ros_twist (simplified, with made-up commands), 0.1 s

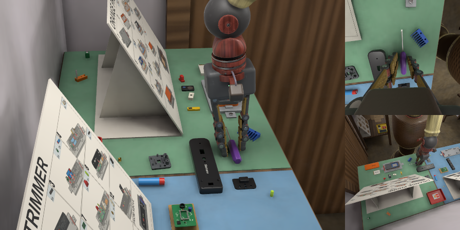R 434 -178 825, -12 3 -99, -97 23 12, 28. Base. Camera 839 571 1418, -29 -80 -53, -94 33 2

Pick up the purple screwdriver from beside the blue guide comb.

twist: {linear: {x: 0.000, y: 0.000, z: 0.000}, angular: {x: 0.00, y: 0.00, z: 0.00}}
gripper: {position: 0.013}
cmd_vel: {linear: {x: 0.000, y: 0.000}, angular: {z: 0.00}}
